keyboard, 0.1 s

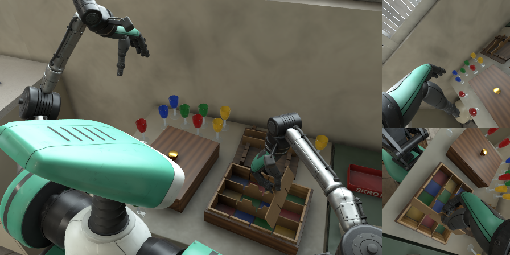R 208 747 579, 46 86 -22, -77 51 39, 0, tips 15 39 124, 23 53 125, 6 52 125, -10 42 56, -22 42 51. L -187 485 840, 0 100 1, -52 0 -85, 96, tips 15 12 123, 21 -106 124, 4 -106 125, -13 -107 122, -28 -104 102. Base. Camera 880, -2 66 75, 100 4 0

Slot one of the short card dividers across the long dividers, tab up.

R> f1
